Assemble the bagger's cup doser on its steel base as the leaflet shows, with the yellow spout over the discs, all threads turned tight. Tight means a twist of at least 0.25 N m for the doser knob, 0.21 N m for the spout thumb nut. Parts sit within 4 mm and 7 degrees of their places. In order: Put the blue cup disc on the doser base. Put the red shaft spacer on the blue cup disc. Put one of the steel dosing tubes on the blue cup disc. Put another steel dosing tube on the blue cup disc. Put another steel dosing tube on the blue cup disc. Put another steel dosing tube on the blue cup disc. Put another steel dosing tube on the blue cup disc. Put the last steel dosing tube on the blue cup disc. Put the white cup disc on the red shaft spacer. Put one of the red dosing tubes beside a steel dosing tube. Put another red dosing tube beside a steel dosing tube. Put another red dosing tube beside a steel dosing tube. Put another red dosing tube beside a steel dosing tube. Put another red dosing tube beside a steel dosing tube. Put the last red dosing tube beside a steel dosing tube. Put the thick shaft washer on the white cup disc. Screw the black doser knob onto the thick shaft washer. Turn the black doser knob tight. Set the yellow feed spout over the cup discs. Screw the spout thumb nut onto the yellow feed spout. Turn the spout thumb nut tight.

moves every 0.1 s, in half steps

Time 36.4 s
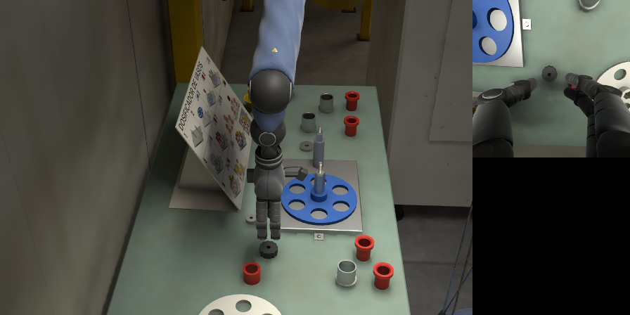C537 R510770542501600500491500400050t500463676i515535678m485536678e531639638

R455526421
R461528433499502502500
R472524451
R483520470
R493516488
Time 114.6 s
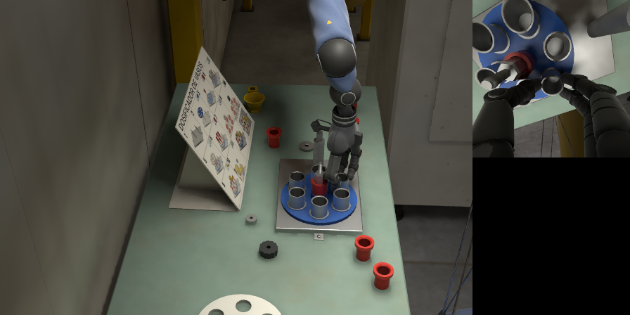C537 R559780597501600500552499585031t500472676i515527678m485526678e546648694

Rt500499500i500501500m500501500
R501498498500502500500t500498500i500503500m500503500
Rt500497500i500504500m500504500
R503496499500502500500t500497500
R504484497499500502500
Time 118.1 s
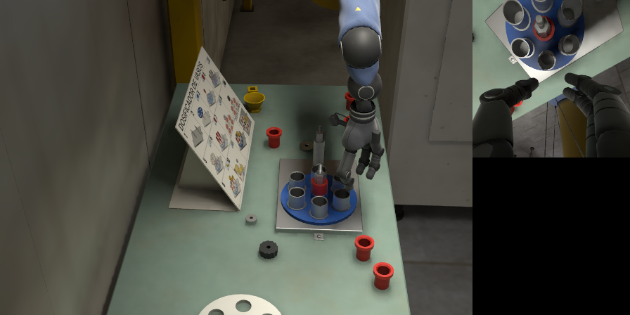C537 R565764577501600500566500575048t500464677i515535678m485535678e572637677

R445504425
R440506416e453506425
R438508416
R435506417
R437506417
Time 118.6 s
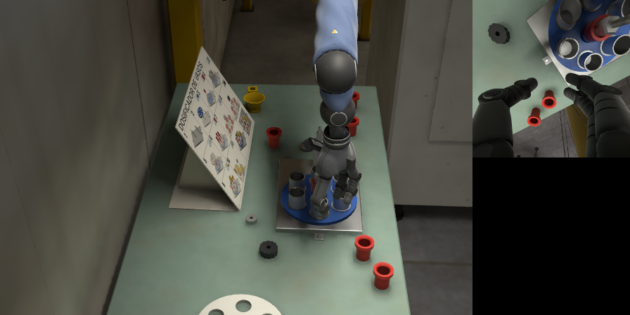C537 R547767554501600500566499575051t500463677i515536678m485536678e559639655

R435506417
R435508417e468510417
R436508415
R436508415
R435508417
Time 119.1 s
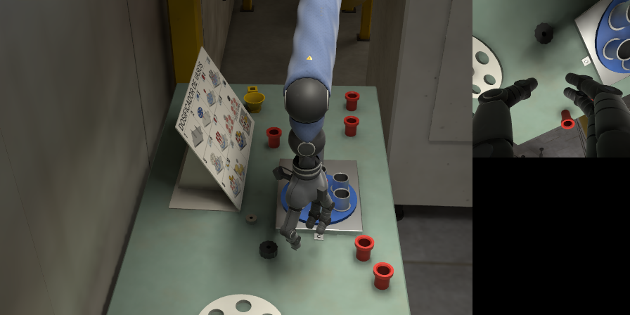C537 R529770532502600500566499575051t500463677i515536678m485536678e550642632

R435508417
R435508417
R435510417500500504500
R436512415
R436512415
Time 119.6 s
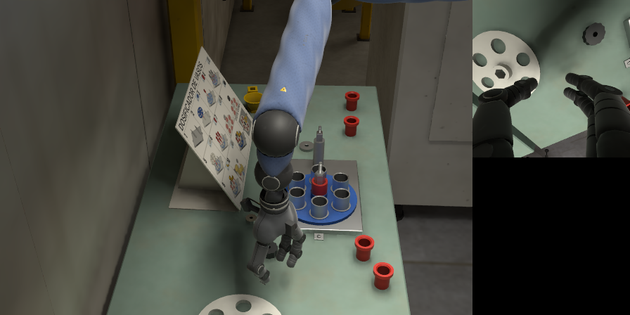C537 R510773509501600500566499575051t500463677i515536678m485536678e545646606

R435512417e496514396
R436512419
R441514424
R448518431
R461516451
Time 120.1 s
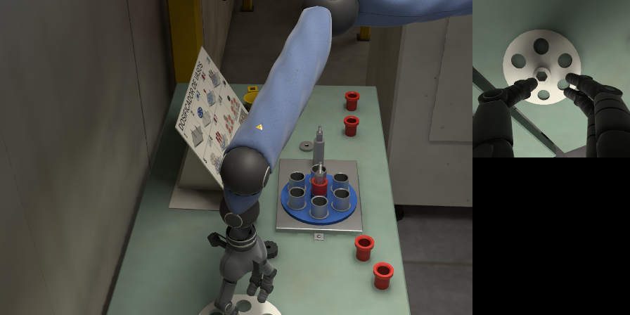C537 R494777488501600500566499575051t500463677i515536678m485536678e546651578

R477512469
R489512486
R497512496
R501508503
R502504501
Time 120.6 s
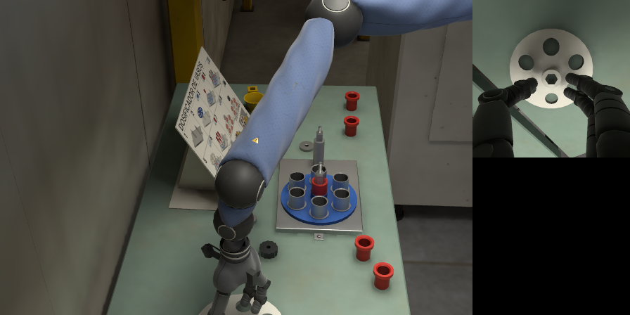C537 R492781486500600500566500575051t500463677i515536678m485536678e547654571

hold
hold
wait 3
R503498504
hold
R502496501
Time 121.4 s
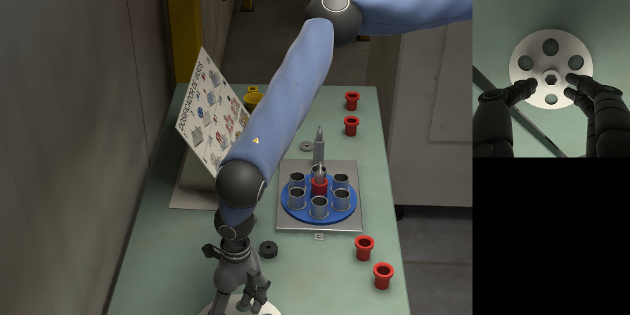C537 R492781486500600500566500575051t500463677i515536678m485536678e547654572

hold
hold
hold
R503502499
R501508498
R501510498500498500500
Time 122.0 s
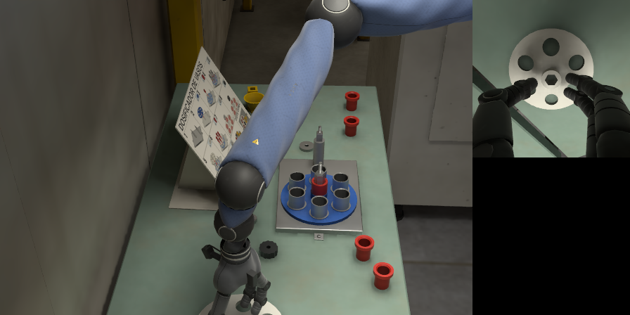C537 R492782486500600500566500575051t500463677i515536678m485536678e547655571

R501508498
R501508498
R503508499
R503508499
R502508501
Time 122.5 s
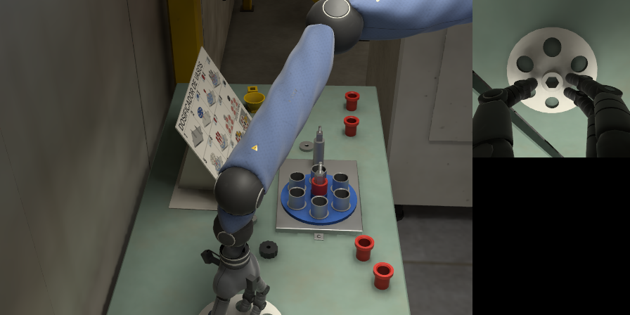C537 R491785485500600500566500575051t500463677i515536678m485536678e547657570

R502510501
R502510501
R504508500
R503506499
R502506501
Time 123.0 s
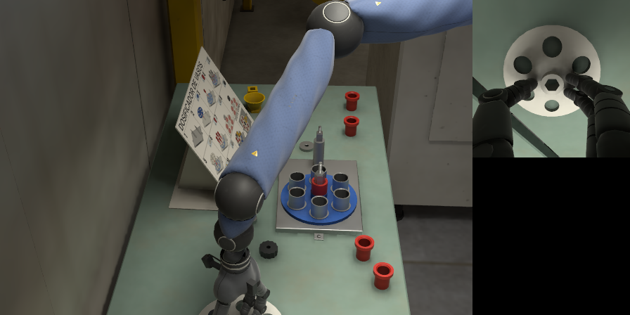C537 R491788485500600500566500575051t500463677i515536678m485536678e547659569

R502504501
R502502501
R502498501
hold
R503498499
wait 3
Rt500503500i500498500m500498500
Rt500511500i500489500m500489500
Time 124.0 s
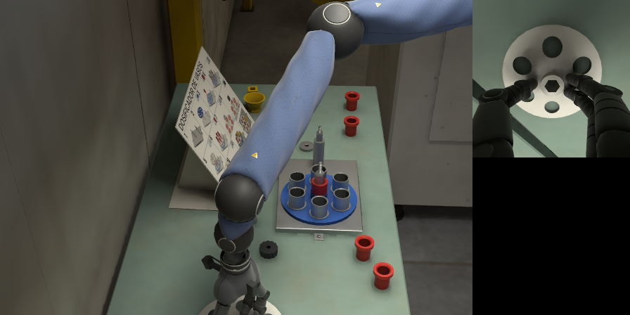C537 R491789485500600500566500575050t500463677i515536678m485536678e547660569

Rt500508498i500494499m500494499
Rt500518495i500486497m500486497
R502496501t500526490i500480494m500480494
R505480504t500526490i500480494m500480494
R507462512t500526490i500480494m500480494
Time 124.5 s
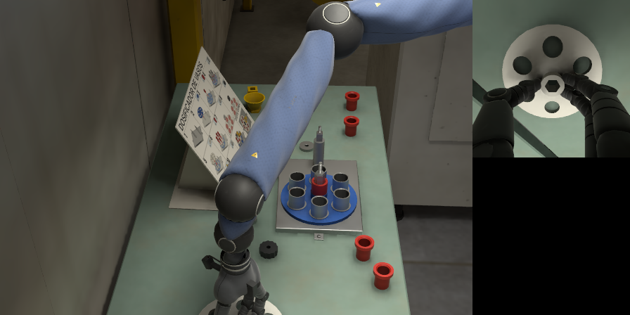C537 R492788486500600500566500575034t500472676i515528677m485528677e547659570

R519446535
R535440561i500480494
R541440581
R545444587
R546448590501498498500
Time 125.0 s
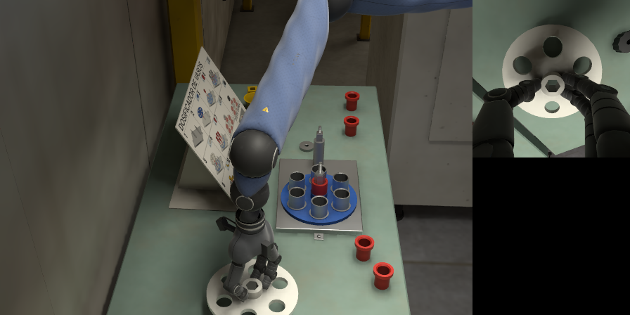C537 R500774502499600500566501575034t500472676i515528678m485528678e544648594

R548452591
R546454590501498498500
R548458591
R550460592e518466599
R550460592501498498500
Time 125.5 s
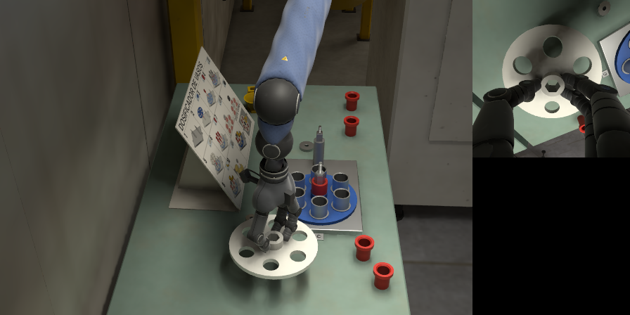C537 R513763527499600500565501576034t500472676i515528678m485528678e548638623

R549460589
R548462591
R550466592
R550466592501498498500
R550466592e543472591
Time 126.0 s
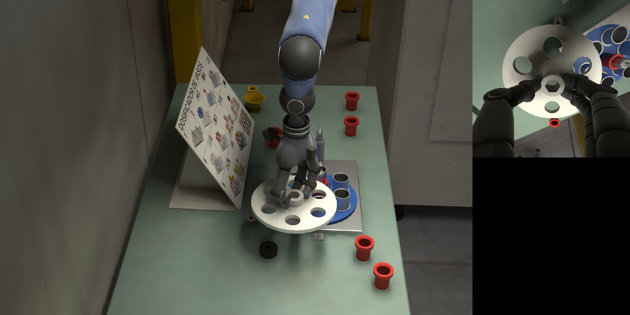C537 R526754553498600500563501577034t500472676i515528678m485528678e557630650

R549470594e547444579
R549472594502498496500e550440577
R550474592e556462584
R549482589e558484587
R546490586e557496582
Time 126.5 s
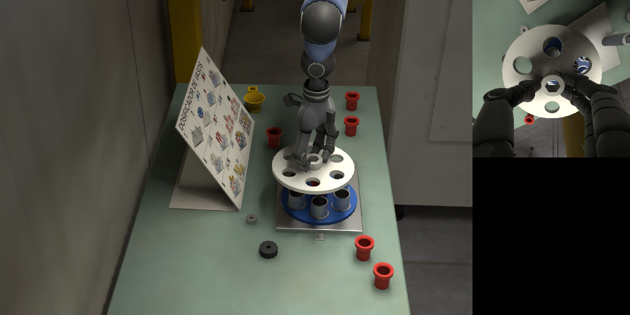C537 R539748579499600500562501578034t500472676i515528678m485528678e572619673

R534498564e543504560
R522510539e525510536
R512516517e510512516
R503512504e502512505
R501506498e501506503
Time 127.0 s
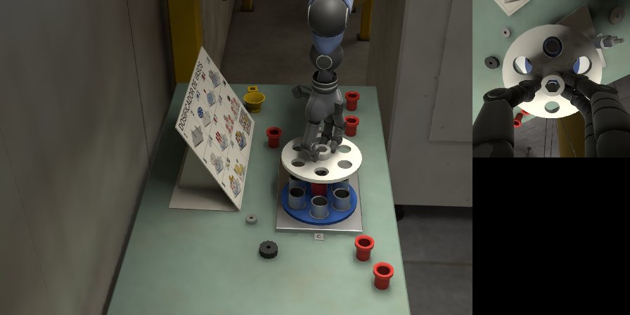C537 R544751589500600500563500578034t500472676i515528678m485528678e578621682

R504502497
hold
hold
hold
hold
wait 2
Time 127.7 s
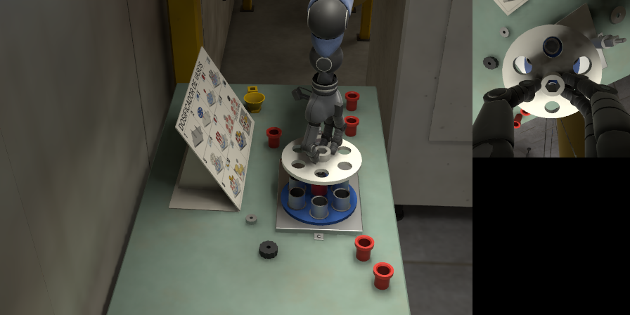C537 R544752589500600500563500578034t500472676i515528678m485528678e578621682

R502496496
R500496496
hold
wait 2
R504496497
R503500499
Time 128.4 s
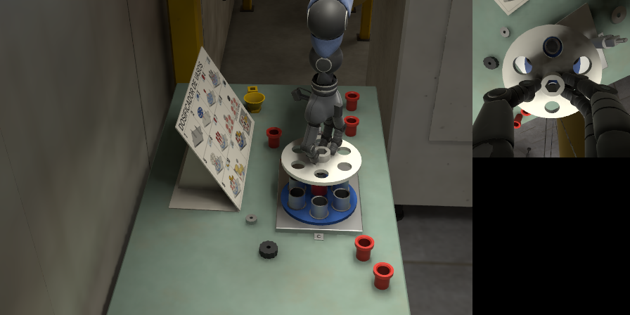C537 R544752589500600500562500578034t500472676i515528678m485528678e578621681

R500504500500498500500
R500506500
R500506500
R503506499
R504504497
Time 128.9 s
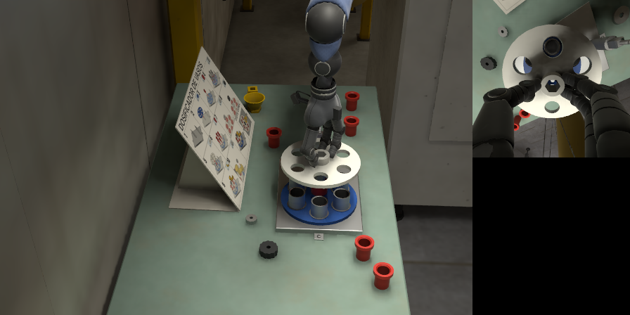C537 R544755590500600500562500579034t500472676i515528678m485528678e577623682

R502504496502500501500
R501506498t500524491i500479493m500479493
R501506498
R501504498500498500500
R502504496
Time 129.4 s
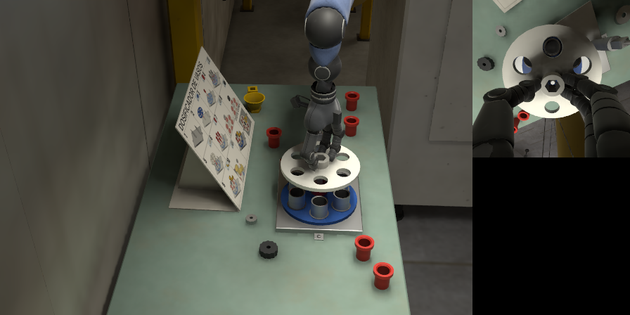C537 R544758590500600501561499579034t500472676i515528678m485528678e576625681

R502506496
R501506498
R503504499
R504504497
R502502496
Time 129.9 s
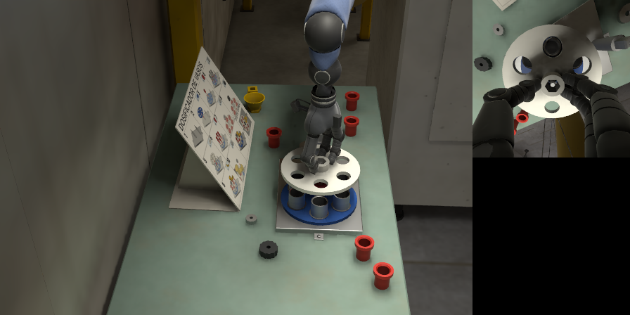C537 R544760590500600501561499579034t500472676i515528678m485528678e576627681

hold
hold
hold
R503496499502500501500
R503498499
R504500497
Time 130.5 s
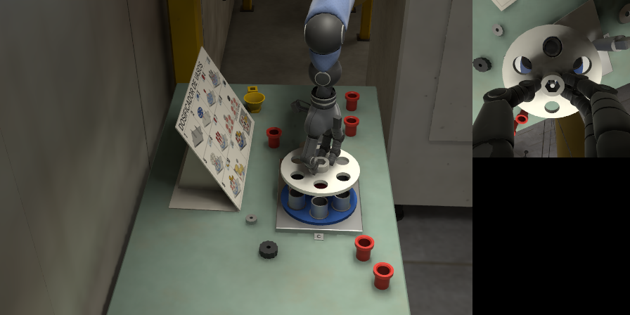C537 R544761590500600501561499579034t500472676i515528678m485528678e576627680

R502504496
R501506498
R501506498
R504506497
R504506497
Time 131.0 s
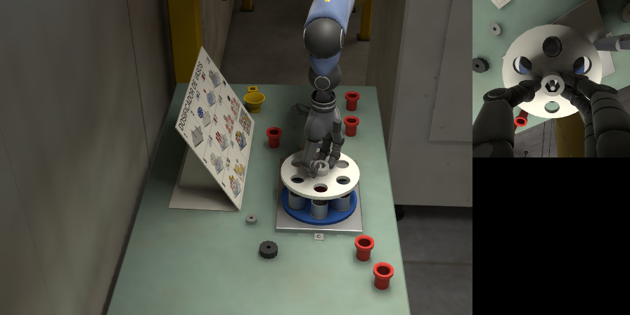C537 R544764590500600501561499579034t500472676i515528678m485528678e575629680

R501506498
R501506498
R503506499
R503506499
R501506498
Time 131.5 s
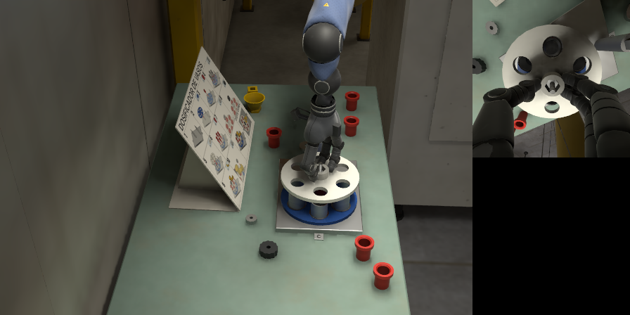C537 R544767590500600501561499579034t500472676i515528678m485528678e575632680

R501506498e497504496
R503506499
R501506498
R501506498
hold
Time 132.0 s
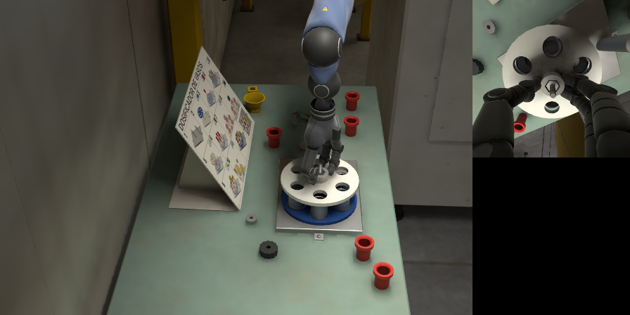C537 R544769590500600501561499579034t500472676i515528678m485528677e574633680

R503500499
hold
hold
R501496498
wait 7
Rt500520494i500483495m500484495
R501502498500502500500t500508498i500493498m500494498
Rt500499500i500501500m500501500
R503502499502502501500t500498500i500502500m500502500
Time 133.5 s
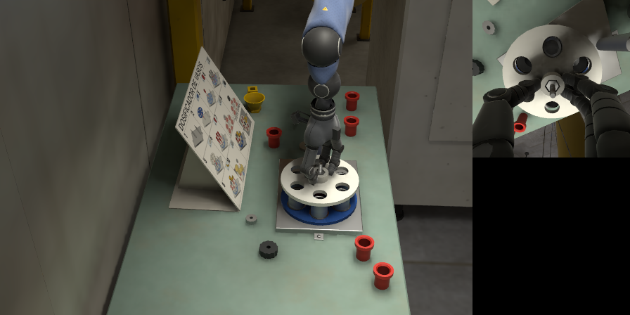C537 R544769590500600501562500579036t500471676i515529678m485529678e574633680

R503502499502502501500t500497500i500503500m500503500
R502498496t500496500i500504500m500504500
R502482496500500500500t500494500i500506500m500506500
R502462496500496500500t500493500
R506436492500498500500t500496500
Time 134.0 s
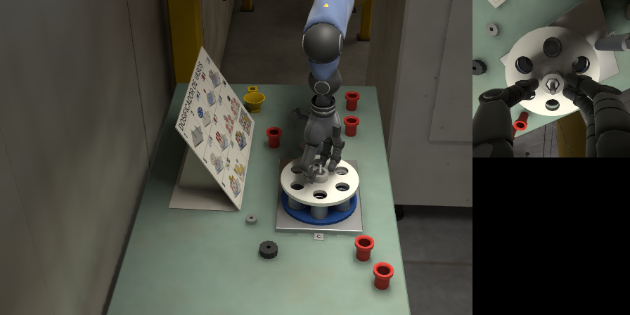C537 R544766590499600501561500579048t500464676i515535678m485534678e575631680

R511426481i500501500
R524450449500506500500t500500501e487470476
R537484420501510498500m500500501
R542510407501512498500
R542522405501512498500
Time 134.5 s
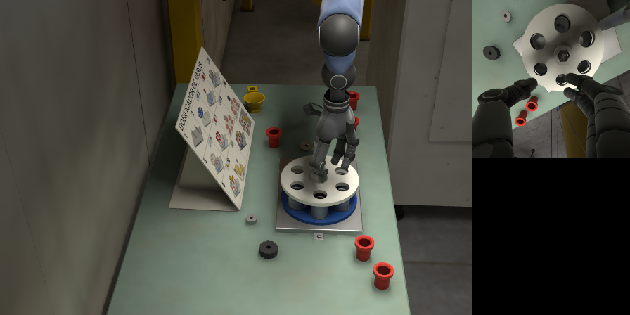C537 R551757575499600501566500575051t500462677i515536678m485536678e569626670

R544530410500512500500
R543532412498512499500e457536431
R543536412498514499500e459542428
R541538413500512500500e461546424
R536540424500510500500e468546427
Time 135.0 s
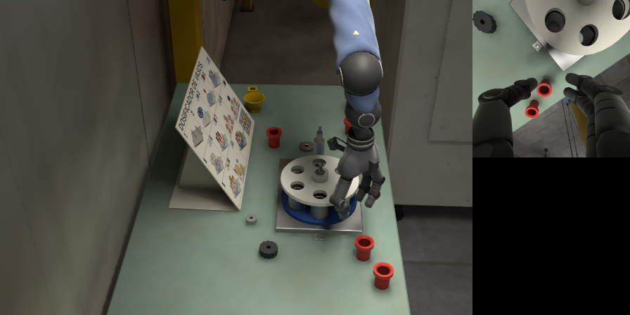C537 R562767551500600501575499566051t500463677i515536678m485536678e555636648

R530536437497510501500e478544443
R522532457497506501500e485536466
R516526476
R508516488
R503510495
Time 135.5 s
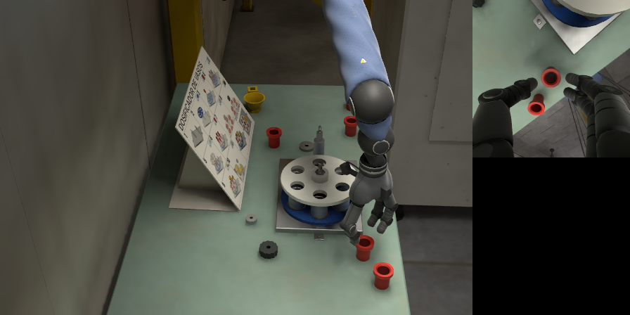C537 R567775541500600500578500563051t500463677i515536678m485536678e551644637

R501508498
R501504498
hold
hold
R501510498500502500500t500499500i500501501m500501500
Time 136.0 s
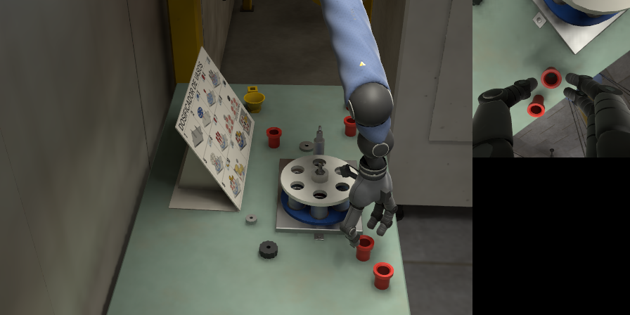C537 R567776541500600500578500563051t500463677i515536678m485536678e551645637

R499522497
R499526497i500501500
R501520498
R501514498
R502510496
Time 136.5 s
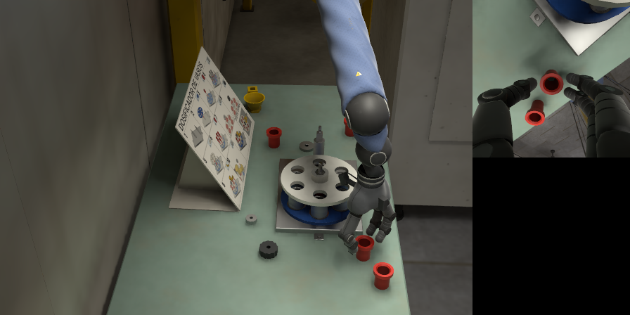C537 R566782541500600500578500562052t500462677i515537678m485536678e551650637

hold
hold
R501498498
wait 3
Rt500509500i500492500m500491500
Rt500503499i500498500m500497499
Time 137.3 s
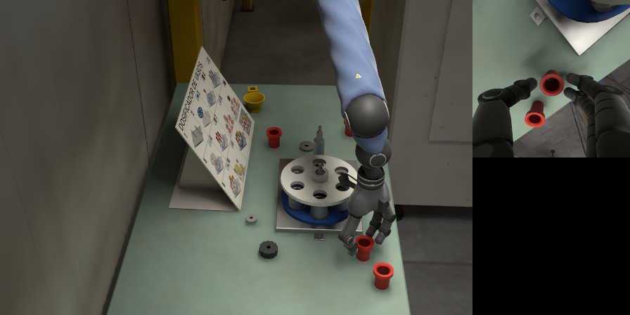C537 R566783541500600500578500562050t500463677i515536678m485535678e551651637

Rt500512497i500491498m500491498
Rt500505500i500495500m500494500
Rt500503501m500496501
Rt500502500i500498500m500498500
Rt500514495i500492497m500491496
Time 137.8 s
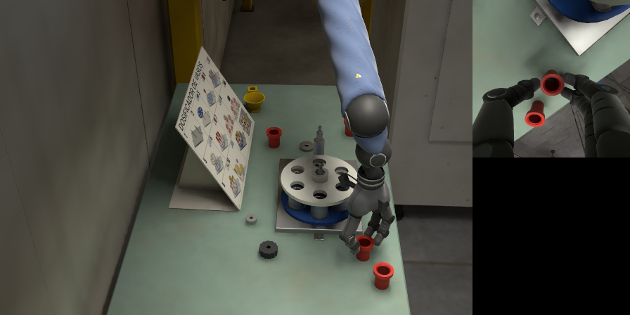C537 R566783541500600500578500562038t500469677i515529678m485529679e551651637

Rt500524491i500485495m500484494
R503488499i500484495m500483494
R500468500t500522491i500484495m500482494
R494446508502502501500i500483495
R487428523502506501500
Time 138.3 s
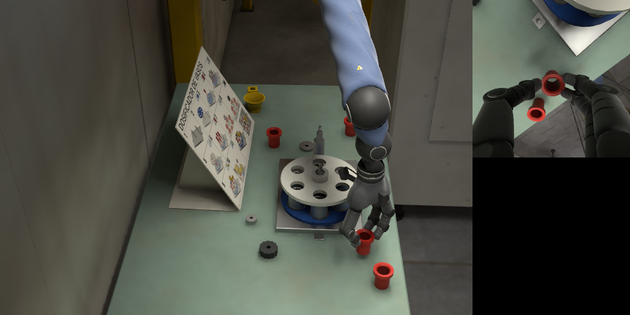C537 R565777542500600500579500562034t500472675i515529677m485529677e552646638

R474422541500508500500e522436557
R463428555500510500500e529438569
R453438566501510498500e536448579
R445448569501510498500t500522492i500482495m500481494e540458580
R440456571500510500500e540466570
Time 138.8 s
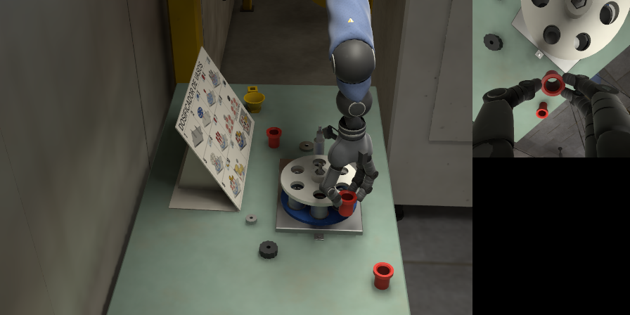C537 R554759558500600500584500554034t500472675i515529677m485529677e560631657

R437464572502510501500
R436470574502510501500
R439476578502510501500
R445482585502510501500
R453488591502510501500e543494560
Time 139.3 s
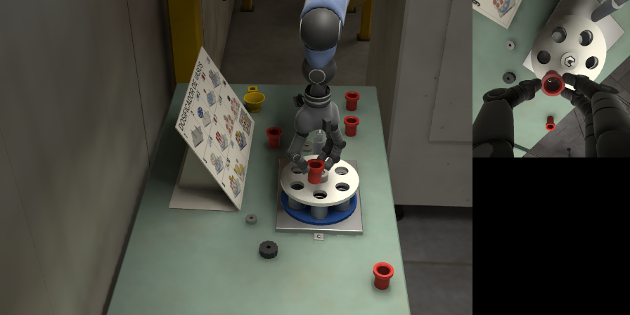C537 R537752580500600500589500546034t500472675i515529677m485529677e571625674

R464498587502510501500e542498557
R473512580502508501500e539508554
R484522561502506501500e527516537
R490524535e514518522
R497522512e503520508
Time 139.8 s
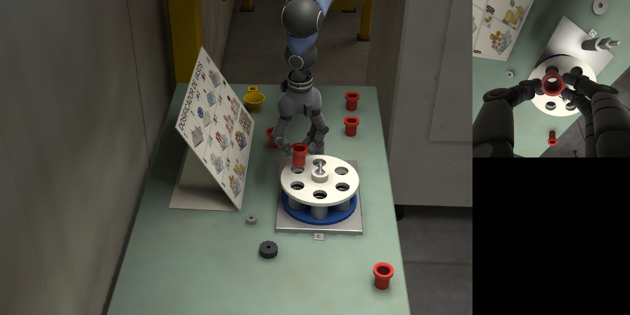C537 R530756599500600501591500540034t500472675i515529677m485529677e579627685

R500516500e499514502
R502510496e502508505
R504504497e501506503
R503500499
R501498498
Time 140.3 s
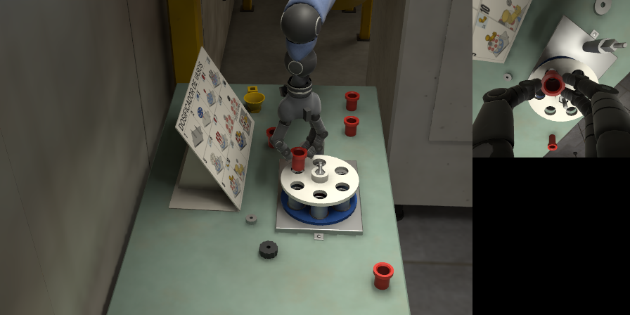C537 R530759600500600501591500540034t500472675i515529677m485529677e579628685

hold
hold
hold
R499498497
R499500497501500498500
R499504497
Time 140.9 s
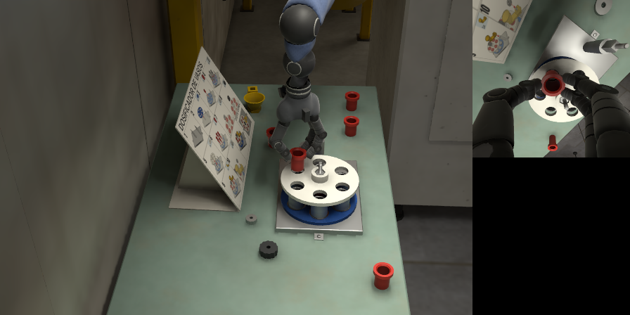C537 R530760599500600501591499540034t500472675i515529677m485529677e578629684

R501506498
R502506496
R504506497
R503508499
R501508498
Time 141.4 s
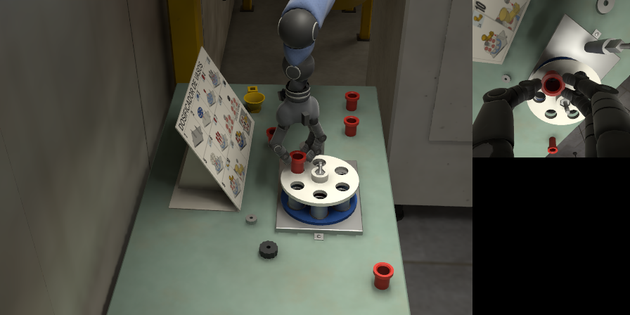C537 R530762599501600501591499540034t500472675i515529677m485529677e578630684

R501508498
R501506498
R501506498
R501506498
R501508498
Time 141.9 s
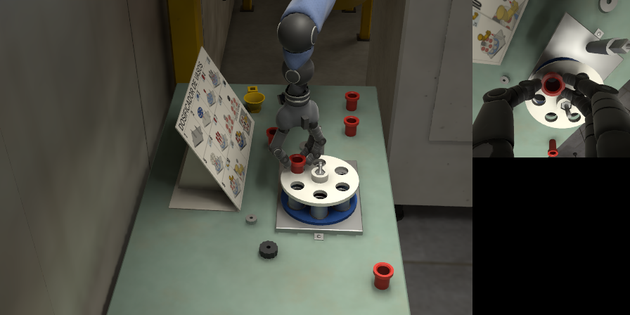C537 R530765599501600501591499540034t500472675i515529677m485529677e577632684

R502508496
R504508497
R503508499
R501508498
R502506496
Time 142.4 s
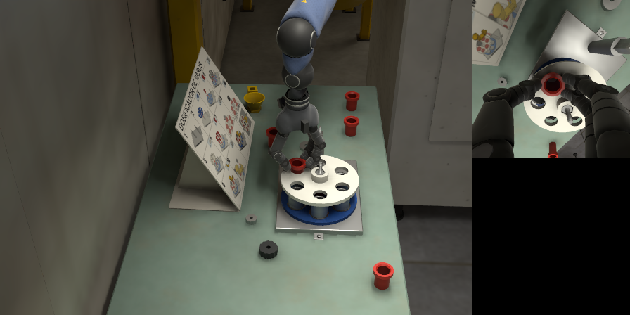C537 R530768599501600501591499540034t500472675i515529677m485529677e577634683

R502504496
R501502498
hold
hold
R502496496500502500500t500516494i500487496m500486496
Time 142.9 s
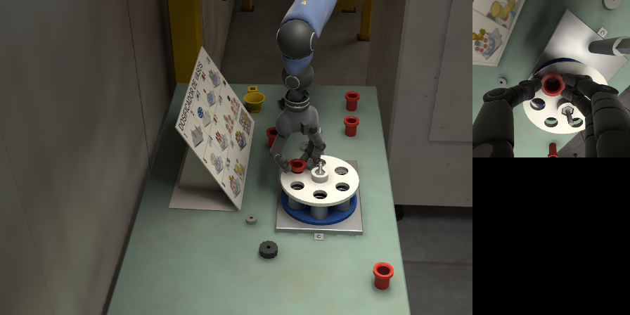C537 R530769599501600501592499540034t500472675i515529677m485529677e577635683

Rt500506498i500495499m500495499
Rt500499500i500501500m500501500
R503496499502502501500t500498500i500502500m500502500
Rt500497500i500503500m500503500
R501494498500502500500t500497500i500504500m500504500
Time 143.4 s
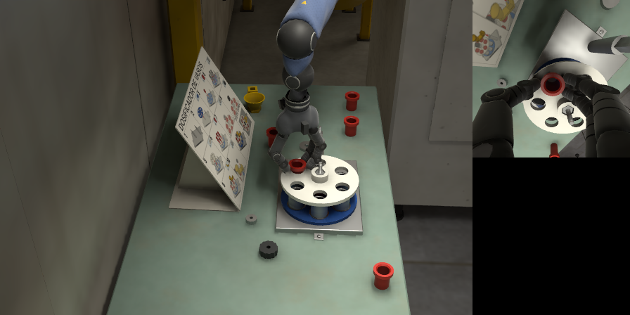C537 R530768600501600502592499539041t500469676i515532678m485532678e577635683

R499484506
R497474521t500497500i500502500
R491476551500508500500t500497500e530484534
R484484581500520500500t500497501i500501500m500501500e542490546
R480490599500526500500e551498555
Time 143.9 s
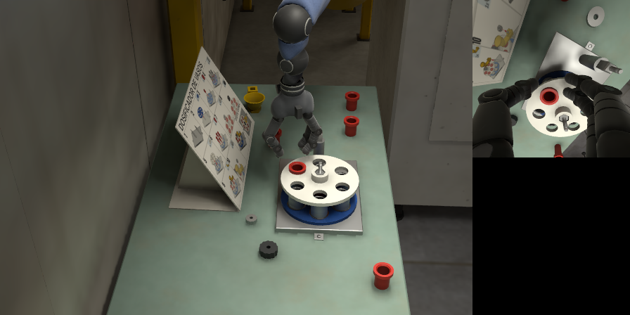C537 R527764613501600501596499529048t500464676i515535678m485535678e583632690

R480494603500526500500e552502553
R480498603500526500500t500499500
R478502603501528503500
R478508603501528503500
R479514601502526501500e537512533
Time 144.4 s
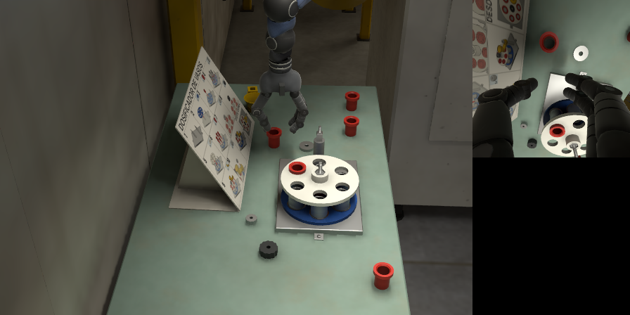C537 R520765643500600500600500504049t500463676i515535678m485535678e597634703

R481522593500524500500e528514524
R483528578502522501500
R491530553502516501500
R496528527501508503500
R500522509501504503500
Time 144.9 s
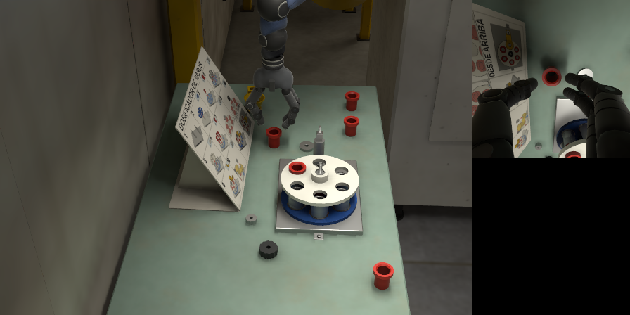C537 R517774659500600500599500489049t500463676i515535678m485535678e602638707

R502514501
R502506496
R502502496
hold
hold
